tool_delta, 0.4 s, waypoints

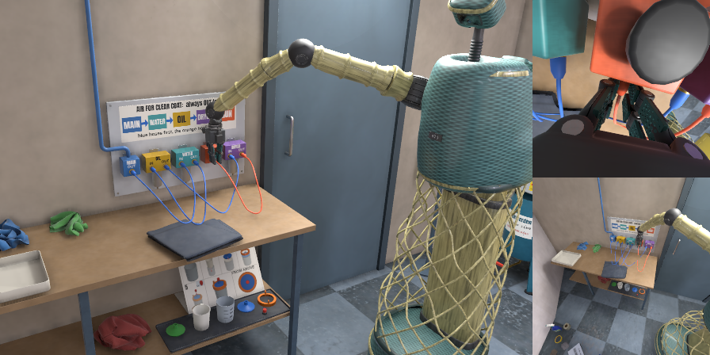R -216 765 2175, 0 100 0, 86 0 51, 16. Base. Camera 1774, 1 36 93, 100 -3 0

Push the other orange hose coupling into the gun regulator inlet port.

R513501500501503500484
